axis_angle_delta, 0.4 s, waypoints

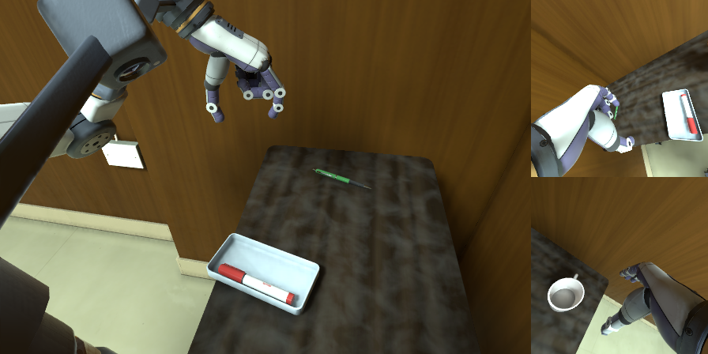R 562 113 1118, 0 0 -100, 100 0 0, 96, tips 15 -12 123, 21 106 124, 4 106 125, -13 107 122, -28 104 102. L 407 535 1071, 0 -1 -100, -98 -21 0, 45, tips 15 -4 123, 16 -86 121, 6 -44 75, -10 -40 66, -21 -39 60. Camera 544 109 1313, -20 74 -64, 97 22 -6

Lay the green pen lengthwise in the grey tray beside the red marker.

right position: 0.0 0.0 0.0; rotation: 0.31 0.92 -0.25 0.1
left position: 5.7 4.6 -6.4; rotation: 0.02 -0.02 1.00 16.0; gripper: 1.9; thumb: 0.2 -2.1 -1.7; index: 0.1 1.8 -1.4; middle: 0.0 0.1 0.0; ring: 0.0 0.0 0.0; little: 0.0 0.0 0.0
